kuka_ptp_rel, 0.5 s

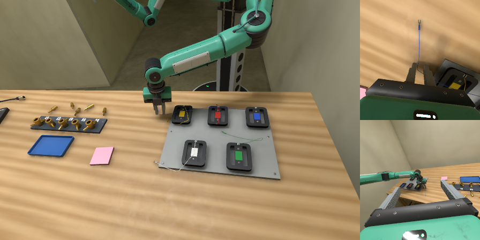R joints 25 29 7 114 -85 77 -26, 575 -233 404, 40 90 -15, 90 -42 -15, 110. L joints 61 27 -73 64 -113 75 82, 721 203 31, 7 -8 -99, -73 67 -11, 20. Torso joints 716. Camera 1005 723 586, -40 -55 -74, -71 70 -13

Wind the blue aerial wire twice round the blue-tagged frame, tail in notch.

L: PTP_REL {A1 1.89, A2 1.78, A3 0.74, A4 3.91, A5 0.91, A6 3.21, A7 1.66}
